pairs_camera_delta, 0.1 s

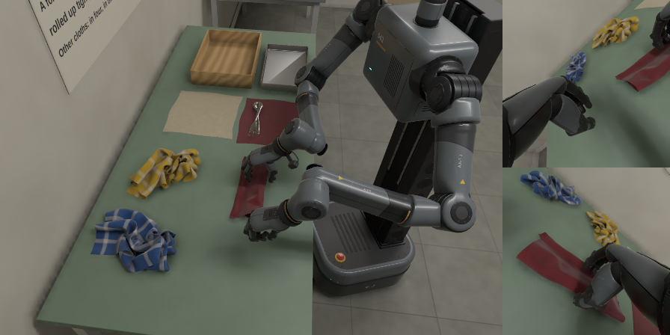R 30 34 1219, -1 69 73, -99 -12 10, 53, tips 17 12 124, 27 81 125, 6 82 124, -16 83 121. L 34 180 1000, -1 68 73, 99 14 -11, 18, tips 17 -29 124, 25 -64 125, 6 -64 125, -13 -40 66. Base. Camera 963, 1 -68 -73

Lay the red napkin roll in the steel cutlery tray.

R: position x=+0 y=+8 z=+7 grip=-1 thumb thumb_x=+0 thumb_y=+0 thumb_z=+0 index index_x=+0 index_y=+0 index_z=+0 middle middle_x=+0 middle_y=+1 middle_z=+0 ring ring_x=+0 ring_y=+0 ring_z=+0 | L: position x=+0 y=+0 z=+0 rotation rx=+0.1 ry=-0.1 rz=-0.1 grip=+1 thumb thumb_x=+0 thumb_y=+0 thumb_z=+0 index index_x=+0 index_y=+0 index_z=+0 middle middle_x=+0 middle_y=+0 middle_z=+0 ring ring_x=+0 ring_y=+0 ring_z=-1 | base forward=+0 left=+0 turn_left=+0.0
